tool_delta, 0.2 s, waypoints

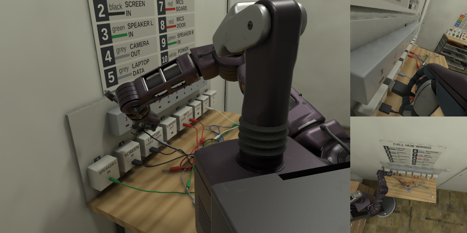R -126 364 737, -32 91 25, 61 0 79, 8, tips 13 24 91, 15 53 93, 6 38 53, -9 36 47, -18 36 42. Base. Camera 1422, -2 40 92, 100 5 0

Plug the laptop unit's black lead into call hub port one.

R509500506499500500492t503524486i505477483m500500500r501500500l501499501 B500500500
